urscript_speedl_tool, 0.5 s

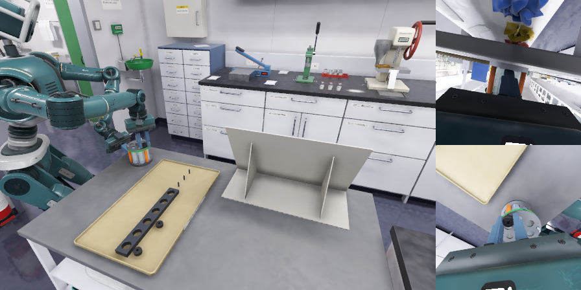R -323 493 896, 0 100 0, -86 0 -51, 21. L -402 568 945, 78 39 -50, 54 -1 84, 0. Base. Camera 592, -1 49 87, 100 2 0

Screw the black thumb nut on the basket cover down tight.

speedl(in_tool([-0.001, -0.001, 0.000, 0.00, 0.00, 1.94]), a=5) # right
rq_move(225) # right
speedl(in_tool([0.000, 0.000, 0.000, 0.00, 0.00, 0.00]), a=5) # left
rq_move(254) # left
set_base([0.000, 0.000, 0.000])
